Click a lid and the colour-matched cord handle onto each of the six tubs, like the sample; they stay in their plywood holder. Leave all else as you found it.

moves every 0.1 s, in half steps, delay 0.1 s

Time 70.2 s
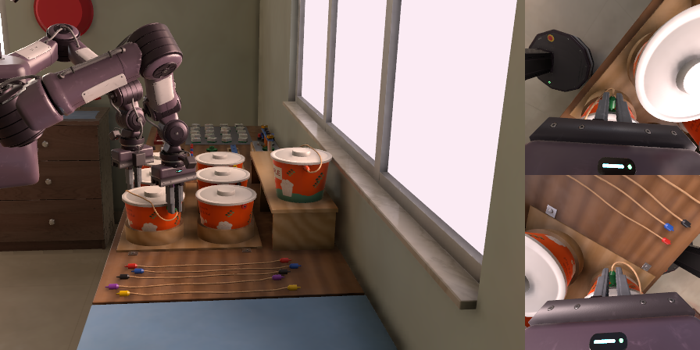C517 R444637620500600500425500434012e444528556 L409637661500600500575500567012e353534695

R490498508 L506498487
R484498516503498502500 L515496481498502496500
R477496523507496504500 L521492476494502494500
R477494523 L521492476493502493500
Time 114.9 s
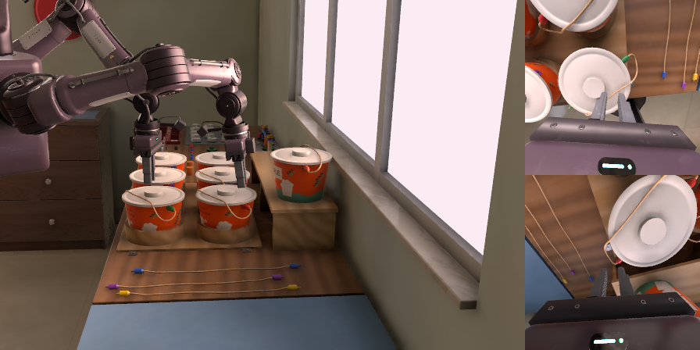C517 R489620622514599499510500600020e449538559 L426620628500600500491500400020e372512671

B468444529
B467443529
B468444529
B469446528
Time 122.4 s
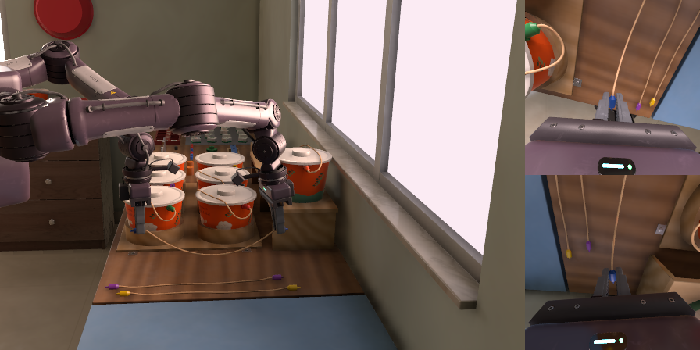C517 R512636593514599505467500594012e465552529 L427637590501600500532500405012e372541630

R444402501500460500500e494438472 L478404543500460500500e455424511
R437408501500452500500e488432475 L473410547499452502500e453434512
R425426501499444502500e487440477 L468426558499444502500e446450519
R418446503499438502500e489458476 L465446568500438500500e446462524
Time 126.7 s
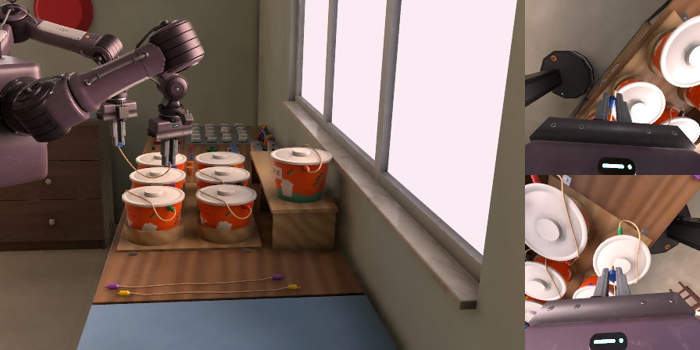C517 R438610640491599511424500435012e455525561 L392610694500600500576500565012e319521695

B543552501
B541551500
B539549500
B536545500
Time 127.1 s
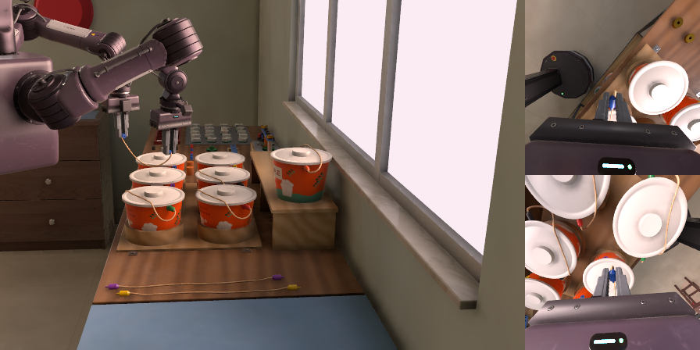C517 R434610671491599510425500434012e451525591 L387610724500600500576500565012e315521725

B533541501
B529536501
B525531500
R501498496502500501500 B520524500
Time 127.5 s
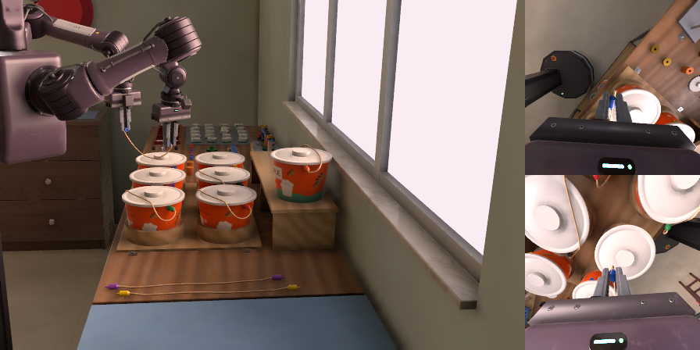C517 R430610695492599510425500434012e448525614 L384610748500600500576500565012e312521749

B514517500
B508510500
hold
hold
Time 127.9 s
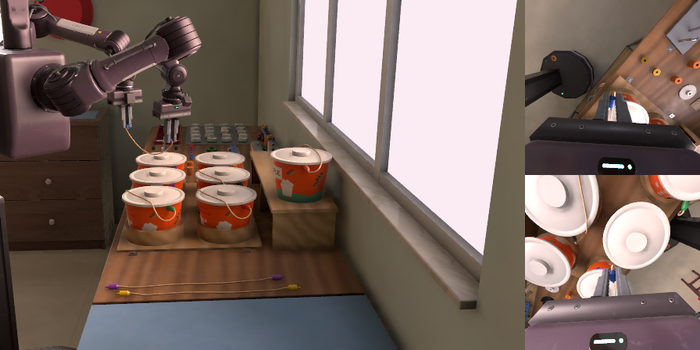C517 R429610706491599510425500434012e447525624 L383610759500600500576500565012e310521759

hold
hold
hold
hold
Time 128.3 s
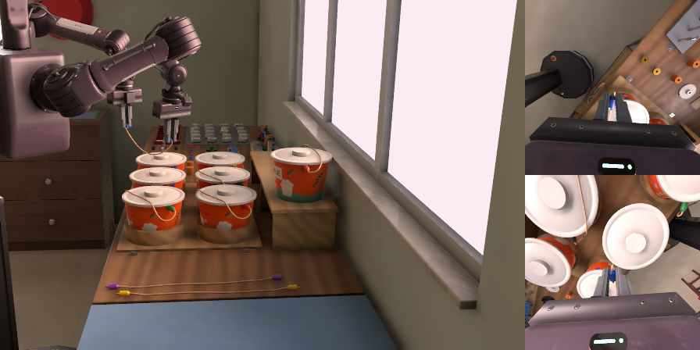C517 R430609704491599511425501434012e447525625 L383609758500600500576500565012e310521759

hold
hold
R498498496
hold
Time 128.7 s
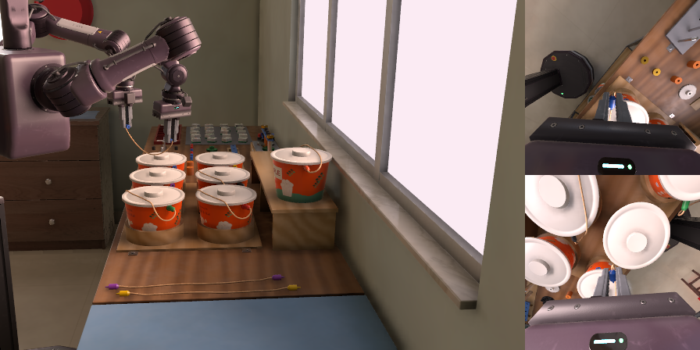C517 R429610705491599511425500434012e447525625 L383610759500600500576500565012e310521759

hold
hold
R498514503 L502514497
R497532508 L508532496
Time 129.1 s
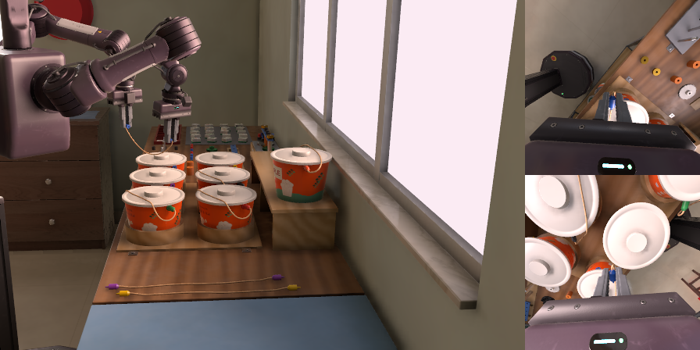C517 R429610705491599511425500434012e447525625 L383610758500600500576500565012e311521759

R502550516498498499500 L515550496500498500500
R506560523 L524560497502496501500
R512556532 L534556506
R521546538 L542546513
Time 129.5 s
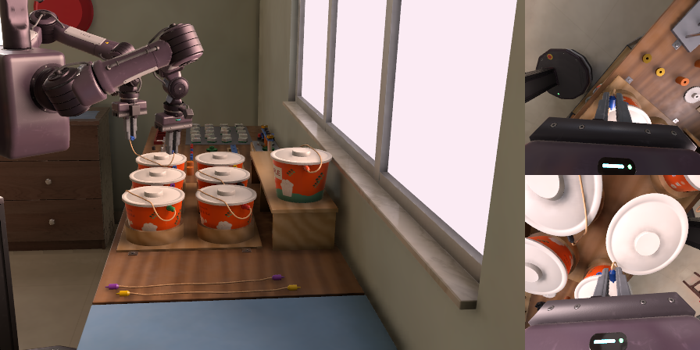C517 R430621710491599509425500434012e448530631 L388622758499600501574500567012e317526760

R522536539 L540536515
R519534532e491516547 L535534516
R510534521 L522534510
R501536510 L510536499
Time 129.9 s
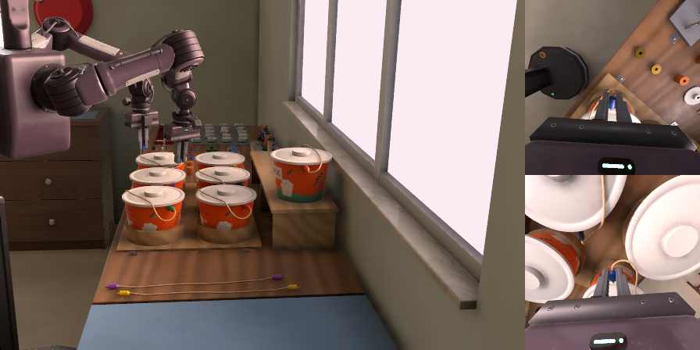C517 R435630718491599509425500434012e447534640 L396631762499600500575501567012e327531760

R497532505 L504532493e518516498
R493526503 L504526491
R493512503 L502512494
hold
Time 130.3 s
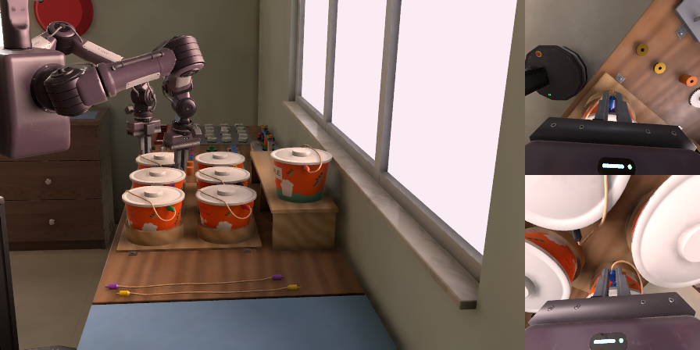C517 R435637719491599510425500434012e448538643 L398637761499600501574500567012e330535759

R498498499 L498498499
hold
hold
hold
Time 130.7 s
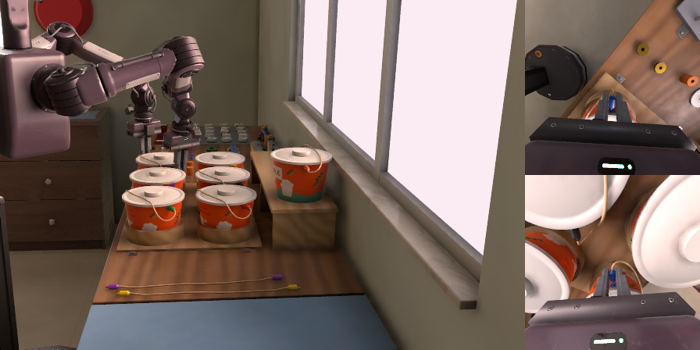C517 R435637719491599510425500434012e448538643 L398637761499600501574500567012e330535759

hold
R494496501
R491496503 L499498497
L501498496
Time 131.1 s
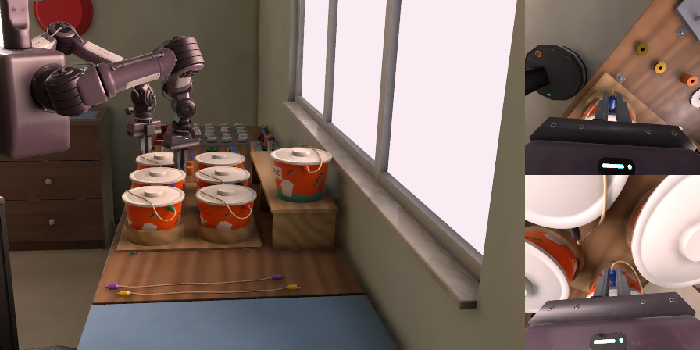C517 R434637720491599510425500434012e447538644 L398637761499600501574500567012e331535759

R494498501
L501500496
R497500501 L501500496
R497500501
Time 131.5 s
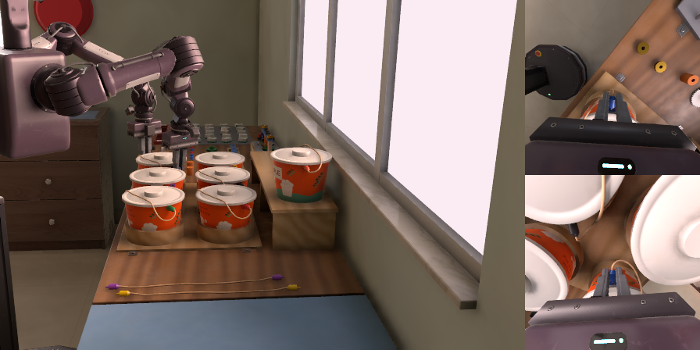C517 R433637720491599510425500434012e447538645 L399637760499600501574500567012e331535759

L499498497
R497498501500500500500
hold
hold
R493498503 L503498492
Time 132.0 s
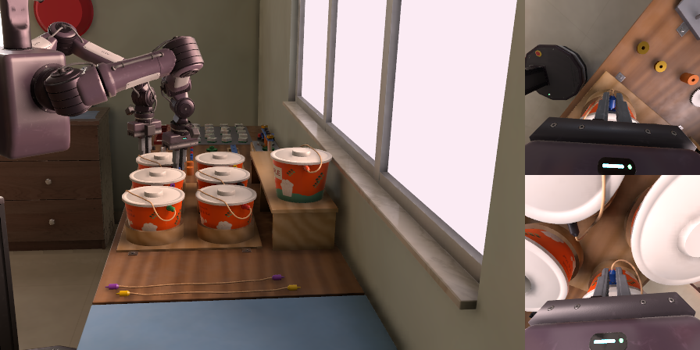C517 R433637720492599509425500434012e447538645 L399637760499600501574500567012e331535759

R489498509 L508498488
R482494517503498502500 L516496479498502496500
R474490524507496504500 L522496474494504494500
R476490525 L521494473493506493500
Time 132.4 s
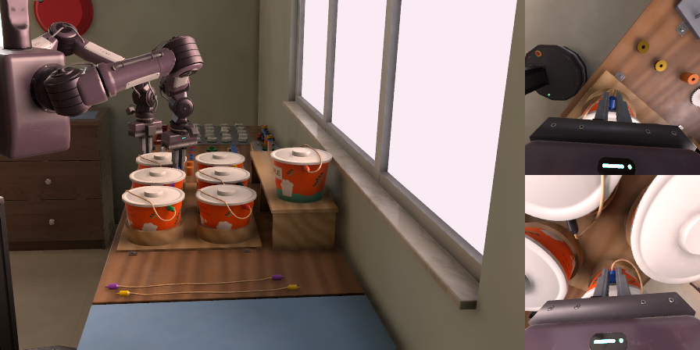C517 R433637721492599509425500434012e446538646 L399637759499600502574500567012e332535759

R482492517 L516496477494504494500
R487496508505498503500 L510496485498500496500
R494500501503500502500 L502498494498498499500
R496500499 L501498496
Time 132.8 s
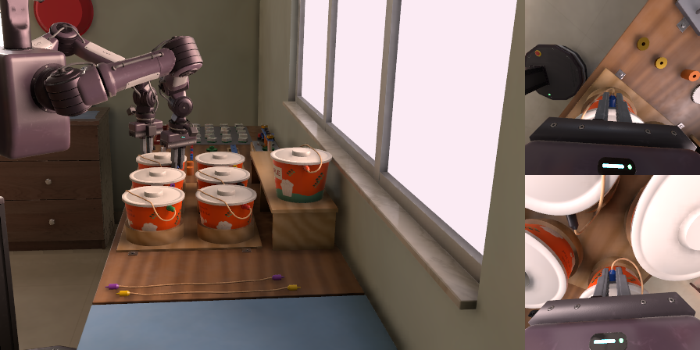C517 R432636722492599509425500434012e446538647 L400637759499600501575500566012e333535758

hold
hold
R496498499500500500510 L498498496499500497510
R496498499500500500508 L498498496499500497508
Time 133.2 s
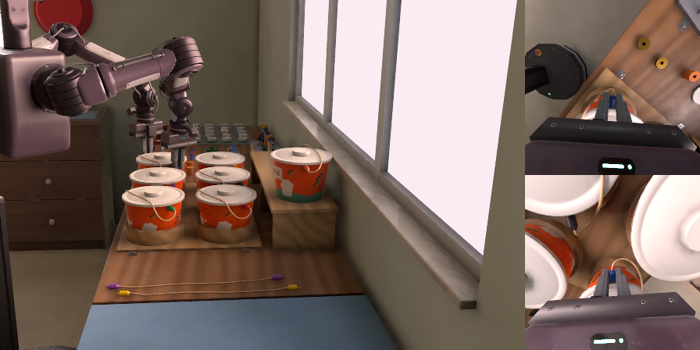C517 R432637722491599510425500434012e447538646 L400637758499600501575500567012e333536758

L499498497
hold
hold
hold
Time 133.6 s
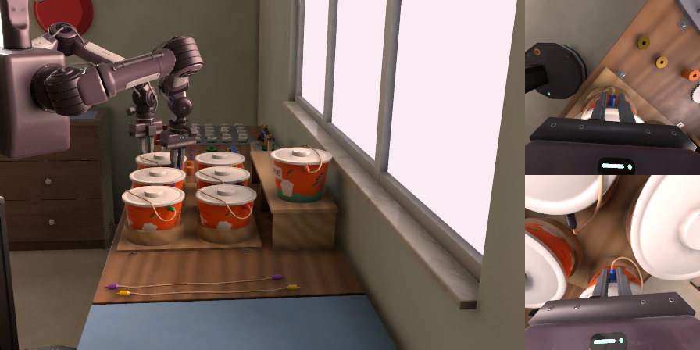C517 R432637722491599510425500434020e446538646 L400637758500600501575499566020e332536759

R499500497
R503500495
R506496492 L497496501
R503480492 L494480501
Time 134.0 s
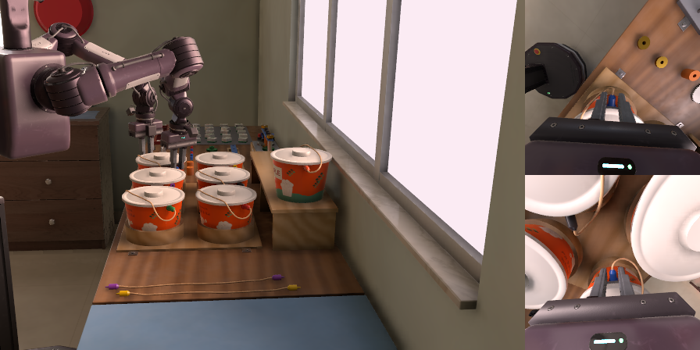C517 R432637722491599510425500434020e447539646 L400637758500600501575500567020e332536759

R502462494e496476492 L494462501
R503442495500502500500 L494440498500502500500
R508434496500508500500 L492430490500508500500e493460486
R523448501500530500500 L493446464500530500500
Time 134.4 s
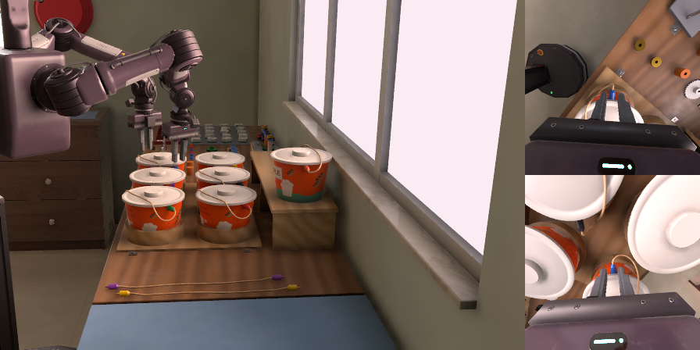C517 R433627721491599510424500435020e446534643 L399627758500600500576499566020e329532759

R539472507500552500500 L493470435500552500500
R547488509500562500500 L493488421501560503500
R548494511500564500500 L494494419501562503500
R547496509500564500500e499508512 L493496416500564500500
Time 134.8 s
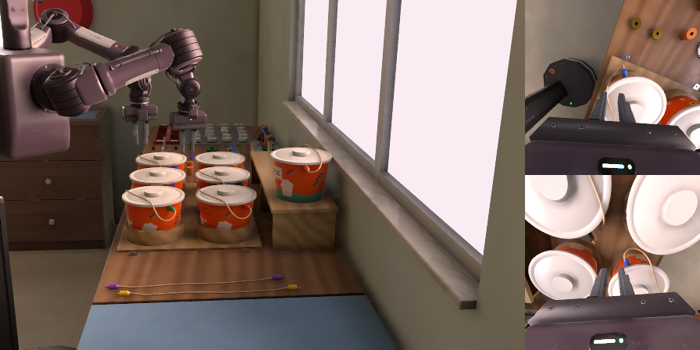C517 R442622722496599512405500469020e447533641 L398622745500600501595500532020e329524755

R545496508500564500500 L492496415498564499500
R544494510501564498500 L491496417498564499500e520482477
R545496511501564498500 L492498418500564500500e523482472
R547498509500564500500 L492498418500562500500e526484472
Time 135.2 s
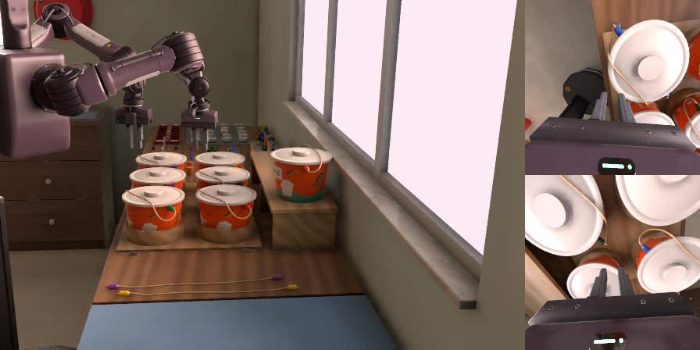C517 R453621725502599513402500518020e447535642 L397621726500600501599500483020e332520751

R547496509500564500500 L492496418500562500500
R545494508500566500500 L491496420500562500500
R543496507500564500500e487508534 L492496418499564502500
R544496510501564498500e479498542 L492496418497562501500
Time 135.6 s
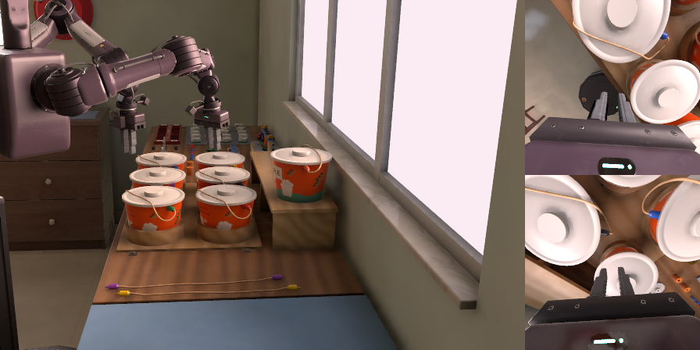C517 R464620727508599510422499563020e446538647 L395621708500600501579500439020e337516744

R542496509499562497500e478502540 L490498421498560499500
R534496506501550498500 L492498437500548500500
R522496503501534498500 L494496455500534500500
R512498501500518500500 L497498476500518500500
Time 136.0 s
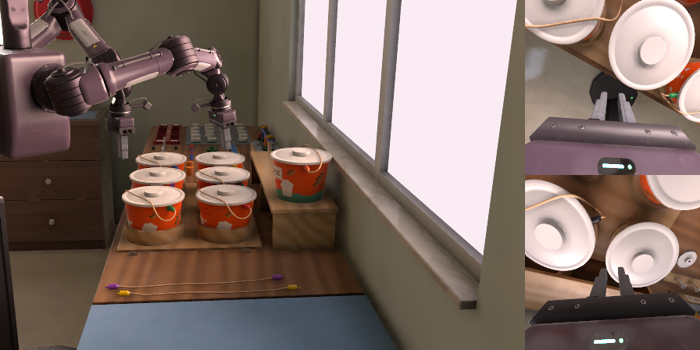C517 R473620729512599507455500589020e443538654 L394620693500600501548501413020e343514736

R499498502500506500500
L497498501498500499500
R496498499
hold
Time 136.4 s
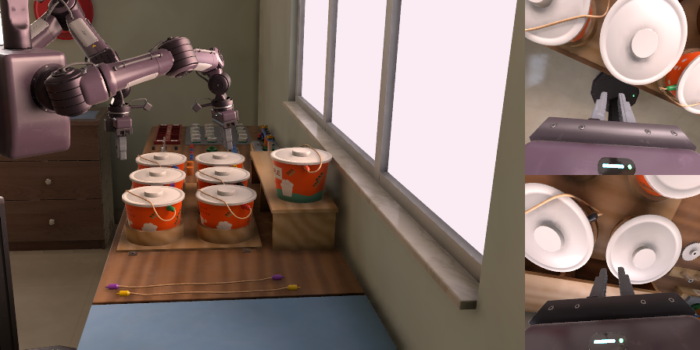C517 R473620729512599506460500591020e442539655 L394620691500600500544500410020e344513735

hold
hold
L497500501
R496498499
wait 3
B499498499
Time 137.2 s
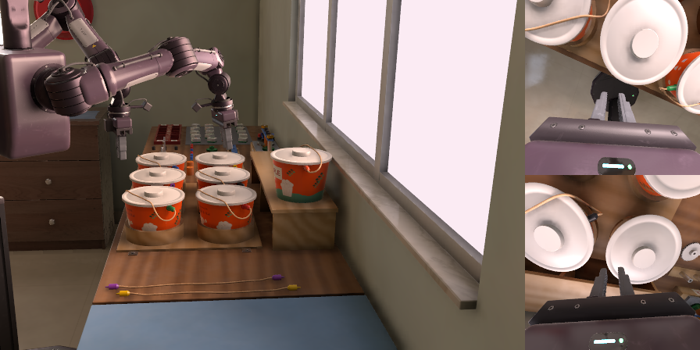C517 R473620729512599506459500591020e442539655 L394620691500600500544500410020e344513735

B496493497
B491485494
B486477491
B482470488
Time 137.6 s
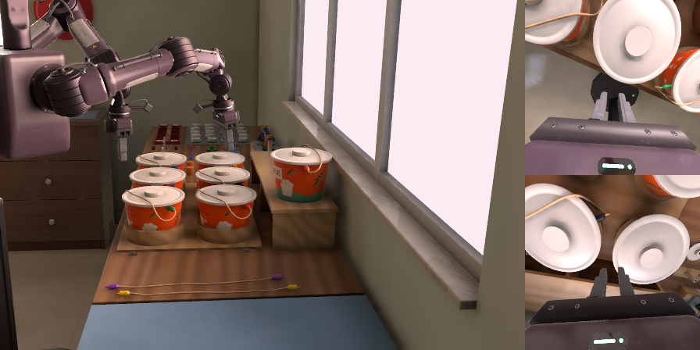C517 R475620724513599505460500592020e443539651 L395620687500600499543499410020e346513731

B478463485
B475458482
B472453481
B469449479
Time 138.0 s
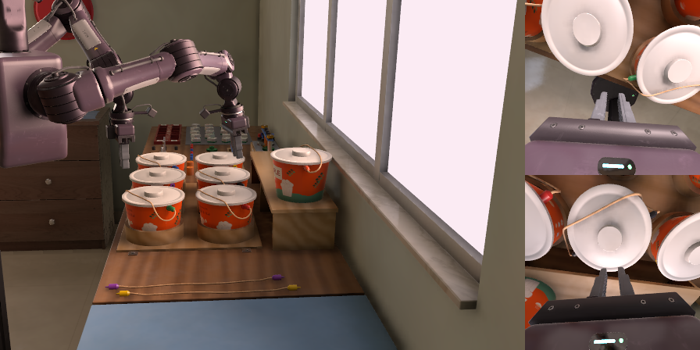C517 R484620696513599505465500594020e448539628 L403620663500600500538500408020e354513713

B467445477
B465443476
B464442476
B464442476
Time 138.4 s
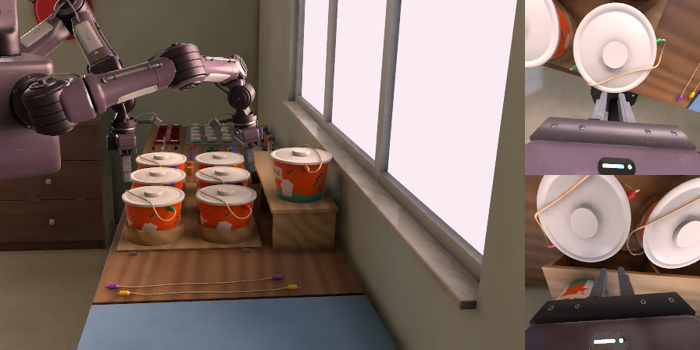C517 R495620657513599504472500596020e453539592 L411620630500600500532500405020e366513684

B465443476
B466445477
B468447478
B471451480
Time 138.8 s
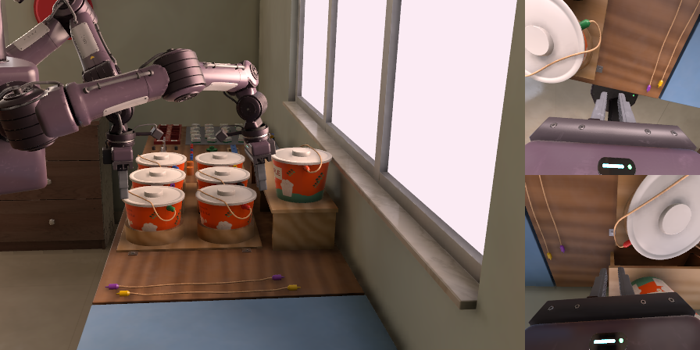C517 R503620611513599503480500598020e457539546 L417620591500600500524500403020e378513644

B474456482
B477462484
B480468487
B484474489
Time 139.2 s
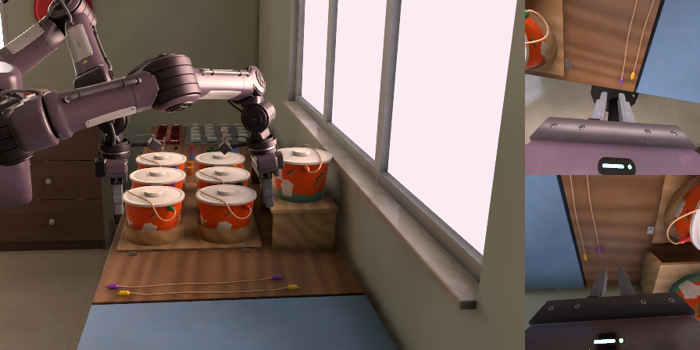C517 R506620585513599503484499599020e457539525 L420620569500600500519500402020e382513627

B489481492
B494489496
hold
hold
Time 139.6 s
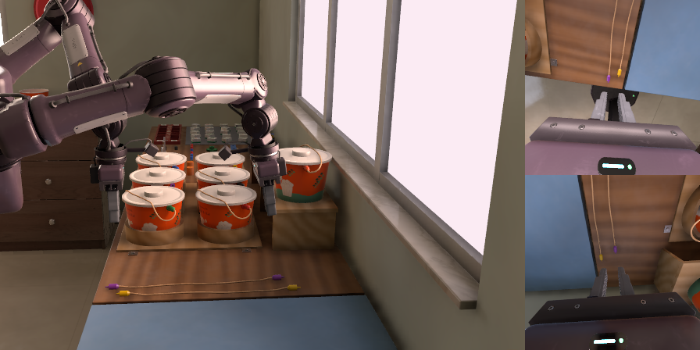C517 R507620573513599502486499599020e456539512 L420620559500600500517500402020e384513615

hold
hold
hold
hold
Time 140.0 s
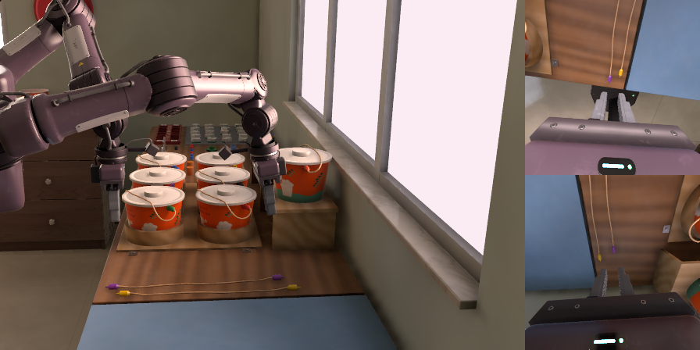C517 R507620575514599502486500599020e456539512 L420620560500600500518500402020e384513615

hold
hold
hold
hold
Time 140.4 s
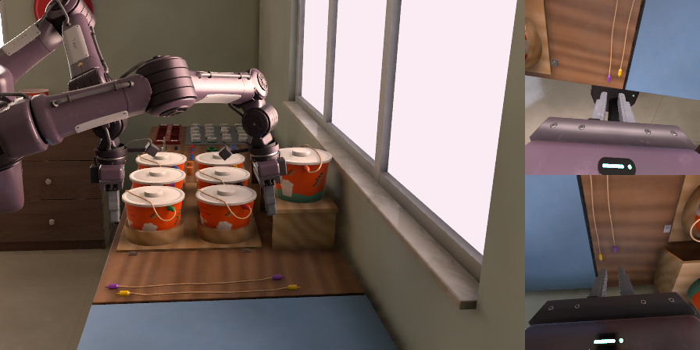C517 R507620574513599502486500599020e456539511 L420620559500600500518500402020e384513615

R497512501 L496514502
R501530503 L494532501
R504554505500498500500 L492554504500502500500
R506574506 L494572508
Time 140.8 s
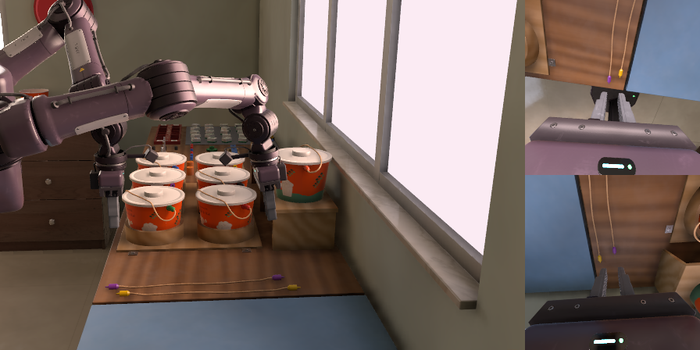C517 R508627575513599502485500599020e457543513 L419627560500600500517500401020e387517615

R506586509498498499500 L493586510500502500500
R506588509 L492590509
R504582508501498498500 L491584506e529548488
R502572504 L492572504
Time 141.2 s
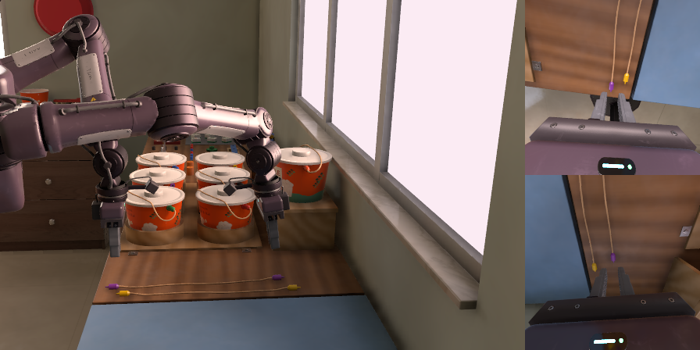C517 R510644576513599502484500599020e457552517 L418644562500600500516500401020e393526614

R498554499501498498500 L496554502
R496536499 L497536501
R497516501 L497518501
hold
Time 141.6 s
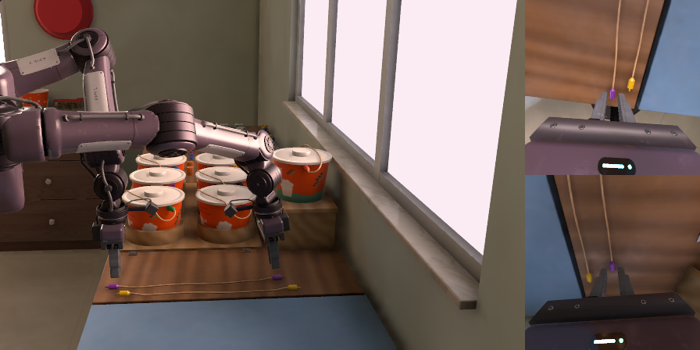C517 R510655577514599502483500599020e456560520 L418655562500600500516500401020e397533611

hold
hold
R497498498
R497500498 L497500501500502500500
R495514497 L497514501
